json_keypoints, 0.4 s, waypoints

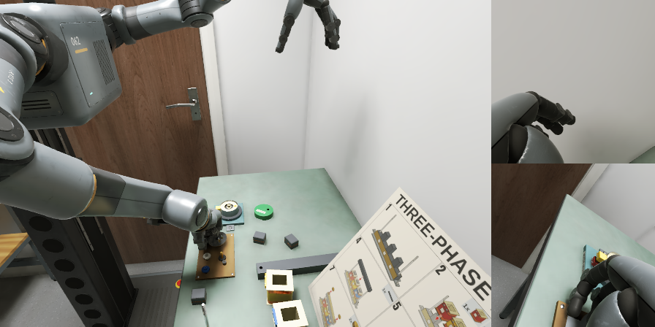R 355 -183 11, 0 0 -100, 27 96 0, 3, tips 17 31 108, 25 57 109, 6 44 75, -13 40 67. L 631 -109 485, 0 -1 -100, -100 0 0, 96, tips 17 13 122, 29 -106 123, 6 -107 125, -18 -107 121. Camera 450 -728 550, 4 87 -49, 100 -8 -6
{"right": {"points": [355.9, -183.2, 130.6, 352.2, -193.9, 10.6, 358.4, -171.6, 10.6], "thumb": [17.3, 30.9, 107.5], "index": [24.9, 57.4, 108.9], "middle": [5.6, 43.7, 74.8], "ring": [-13.1, 40.0, 66.7]}, "left": {"points": [630.4, -108.2, 604.9, 573.0, -108.9, 484.7, 689.0, -108.9, 485.2], "thumb": [16.9, 12.6, 122.0], "index": [29.1, -106.0, 123.5], "middle": [5.6, -106.9, 124.6], "ring": [-18.0, -107.0, 121.0]}}

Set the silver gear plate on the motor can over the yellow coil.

{"right": {"points": [364.6, -158.7, 161.7, 361.0, -167.7, 41.7, 366.0, -148.3, 41.7], "thumb": [18.1, 38.4, 105.1], "index": [23.9, 50.7, 106.1], "middle": [5.6, 43.8, 69.7], "ring": [-13.1, 40.1, 62.9]}, "left": {"points": [630.4, -108.5, 605.0, 572.9, -109.2, 484.7, 688.9, -109.1, 485.2]}}
